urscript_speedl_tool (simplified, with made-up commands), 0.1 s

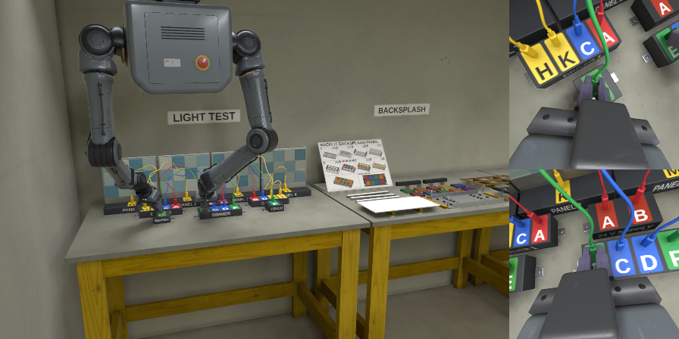R -245 538 1704, -19 65 73, 97 0 26, 12. L -445 539 1655, 26 78 57, 91 0 -42, 12. Base. Camera 595, 0 21 98, 100 2 0

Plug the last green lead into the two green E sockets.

right: speedl(in_tool([0.000, 0.000, 0.000, 0.00, 0.00, 0.00]), a=5)
right: rq_move(182)
left: speedl(in_tool([0.000, 0.000, 0.000, 0.00, 0.00, 0.00]), a=5)
left: rq_move(196)
set_base([0.000, 0.000, 0.00])
